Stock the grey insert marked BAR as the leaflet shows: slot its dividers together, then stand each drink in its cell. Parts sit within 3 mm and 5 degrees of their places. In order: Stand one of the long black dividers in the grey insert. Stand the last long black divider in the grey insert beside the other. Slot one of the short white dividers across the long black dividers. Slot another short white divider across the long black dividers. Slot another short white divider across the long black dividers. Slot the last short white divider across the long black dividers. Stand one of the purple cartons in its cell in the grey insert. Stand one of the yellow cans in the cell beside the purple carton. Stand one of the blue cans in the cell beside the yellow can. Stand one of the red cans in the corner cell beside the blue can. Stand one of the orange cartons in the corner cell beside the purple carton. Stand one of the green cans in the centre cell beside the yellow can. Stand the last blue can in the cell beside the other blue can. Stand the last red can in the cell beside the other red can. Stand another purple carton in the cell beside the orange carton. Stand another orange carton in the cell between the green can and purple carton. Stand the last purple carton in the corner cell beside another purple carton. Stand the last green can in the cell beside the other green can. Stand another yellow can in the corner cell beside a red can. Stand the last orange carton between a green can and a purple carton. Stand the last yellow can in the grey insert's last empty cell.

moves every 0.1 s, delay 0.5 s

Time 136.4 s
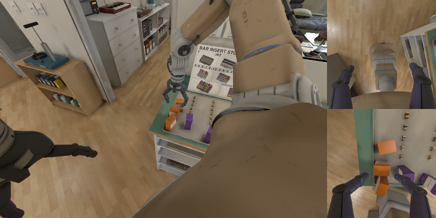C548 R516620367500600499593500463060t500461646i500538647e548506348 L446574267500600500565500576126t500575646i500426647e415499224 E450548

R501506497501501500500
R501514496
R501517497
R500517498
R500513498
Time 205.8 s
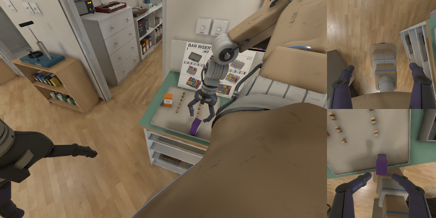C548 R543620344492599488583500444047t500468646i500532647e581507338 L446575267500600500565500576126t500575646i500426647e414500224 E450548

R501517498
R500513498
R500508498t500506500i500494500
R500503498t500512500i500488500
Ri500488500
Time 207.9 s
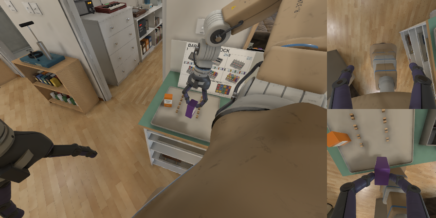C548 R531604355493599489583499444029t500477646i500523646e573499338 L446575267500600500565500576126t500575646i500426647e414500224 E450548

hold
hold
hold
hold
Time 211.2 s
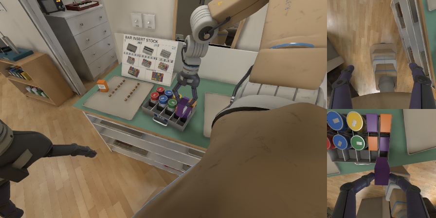C548 R524604353492599488584500445029t500477646i500523646e567499340 L446575267500600500565500576126t500575646i500426647e414500224 E450548

hold
hold
R502501498
R503503497
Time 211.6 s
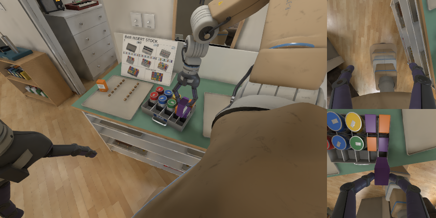C548 R524604353492599488584500445029t500477646i500523646e569498339 L446575267500600500565500576126t500575646i500426647e415499224 E450548

R503502498
hold
hold
R500498498
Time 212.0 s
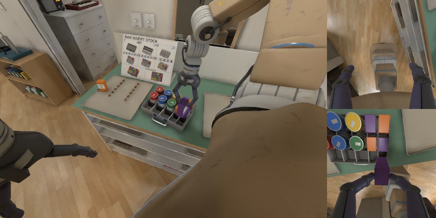C548 R525604353492599488584500445029t500477646i500523646e569499339 L446575267500600500565500576126t500575646i500426647e415499224 E450548

hold
hold
hold
hold
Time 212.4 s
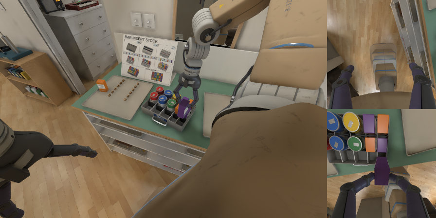C548 R525605353492599488584500445029t500477646i500523646e569499340 L446575267500600500565500576126t500575646i500426647e414500224 E450548

hold
R500503499500499499500
R500509500
R500514500
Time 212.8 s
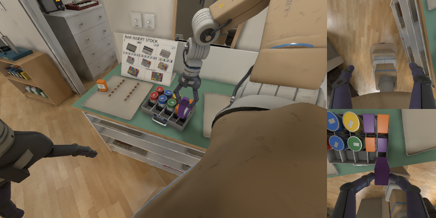C548 R525605353492599488584500445029t500477646i500523646e569499340 L446575267500600500565500576126t500575646i500426647e415500224 E450548

R500517499
R500517498
R500513498
R501511498
R501509498
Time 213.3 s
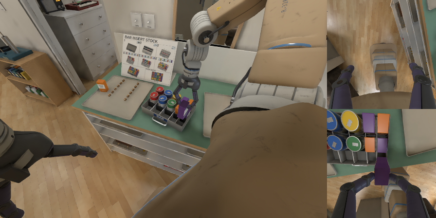C548 R525609353493599488584499446029t500477646i500523646e567502342 L446575267500600500565500576126t500575646i500426647e415500224 E450548

R500508499
R500508499
R500509499
R500511499
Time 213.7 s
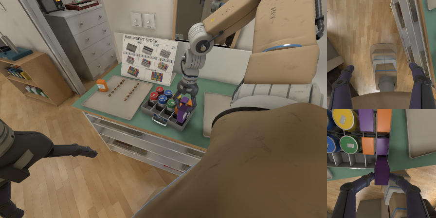C548 R525616353493599488584499446029t500477646i500523646e565506345 L446575267500600500565500576126t500575646i500426647e415499224 E450548

R500512498
R500513497
R501510498
R501506499
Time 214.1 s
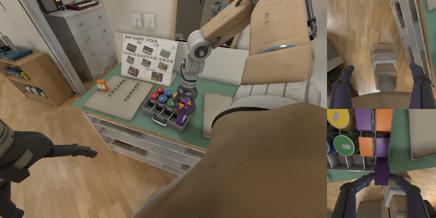C548 R525621353493599488584499446029t500477646i500523646e564509347 L446575267500600500565500576126t500575646i500426647e415499224 E450548

R500502499
hold
R500498498
hold
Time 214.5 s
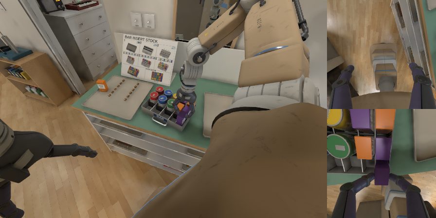C548 R525627352493599488584499446029t500477646i500523646e562513349 L446575267500600500565500576126t500575646i500426647e415499224 E450548

hold
hold
hold
R500501499500499499500
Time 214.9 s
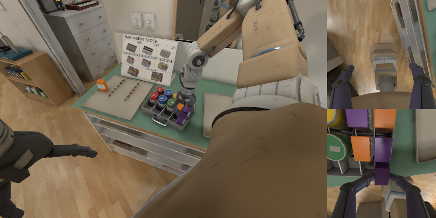C548 R525629353493599488584499446029t500477646i500523646e562514350 L446575267500600500565500576126t500575646i500426647e415499224 E450548

R500503498t500506499i500490497
R500502498t500502499i500497499
Rt500499500i500501500
Rt500497500i500503500
Rt500496500i500504500
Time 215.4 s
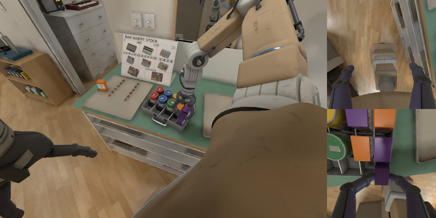C548 R525629353494599488584499446029t500477646i500523646e561515350 L446575267500600500565500576126t500575646i500426647e414499224 E450548

hold
hold
Rt500498500
R501497499
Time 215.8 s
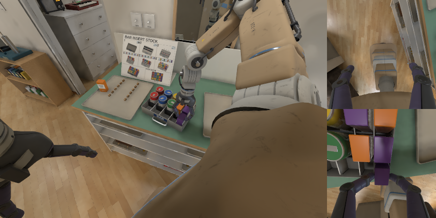C548 R525630352494599488585498447033t500476646i500525647e561515350 L446575267500600500565500576126t500575646i500426647e415499224 E450548

R501490499
R502481500t500494500i500506500
R512473506t500487500i500513500
R526469515
R543475523500499500500e526485483
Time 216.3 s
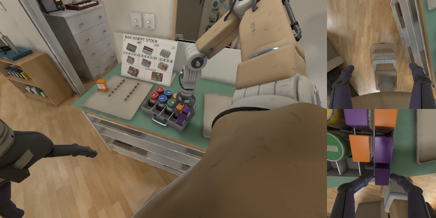C548 R525630352494599488584498447040t500472646i500528647e561515350 L446575267500600500565500576126t500575646i500426647e415500224 E450548

R557485527500498500500
R569492526500498499500
R575497520500498499500
R580498512
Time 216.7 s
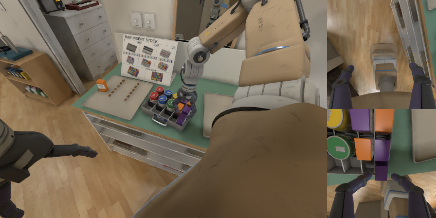C548 R529622355494599488584499447056t500463646i500536647e569509345 L446575267500600500565500576126t500575646i500426647e415500224 E450548

R584498503501499499500
R582498492501498499500
R580498483
R573498474500499499500
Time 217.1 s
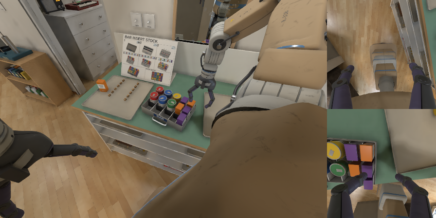C548 R554616366493599487586499448066t500458646i500541647e579505338 L446574267500600500565500576126t500575646i500426647e414499224 E450548

R566498468500498499500
R558498462
R549498458500499499500
R541499456500499499500
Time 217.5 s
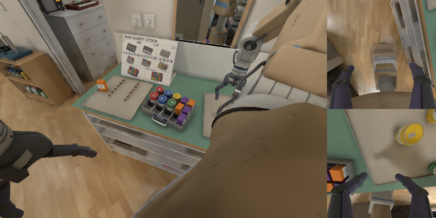C548 R590616366493599488587500450066t500458646i500541647e587505332 L446574267500600500565500576126t500575646i500426647e414500224 E450548

R534499456500499500500
R526501459500498500500
R519504464
R512507475
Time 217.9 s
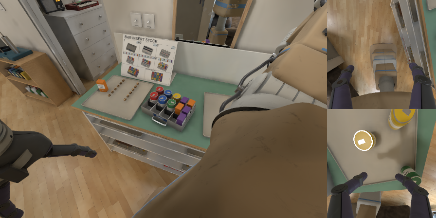C548 R617616352494599488588500452066t500458646i500541647e593505325 L446574267500600500565500576126t500575646i500426647e414500224 E450548

R506507486
R502504493
hold
R500499499
